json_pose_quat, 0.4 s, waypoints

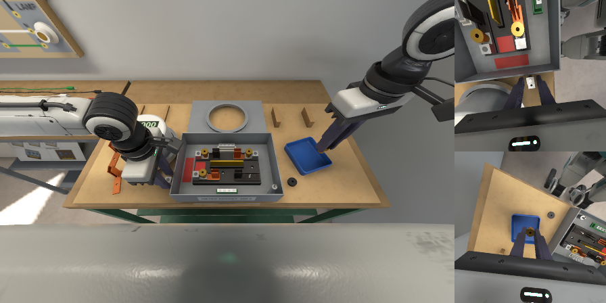R 373 -267 140, 1 0 -100, -27 96 -1, 22. L 319 184 38, 0 0 -100, -100 -1 0, 34. Base. Head 0 57. Camera 140 0 474, 54 0 -84, 0 -100 0
{"right": {"position": [0.373, -0.267, 0.140], "rotation": [0.002, -0.136, 0.991, -0.003], "gripper": 0.022}, "left": {"position": [0.319, 0.184, 0.038], "rotation": [0.001, -0.710, 0.704, 0.001], "gripper": 0.034}, "base": [0.000, 0.000, 0.000], "head": [-0.001, 1.002]}

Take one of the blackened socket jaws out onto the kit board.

{"right": {"gripper": 0.000}, "left": {"position": [0.319, 0.180, 0.095], "rotation": [0.001, -0.707, 0.707, 0.000], "gripper": 0.028}, "head": [-0.002, 1.000]}
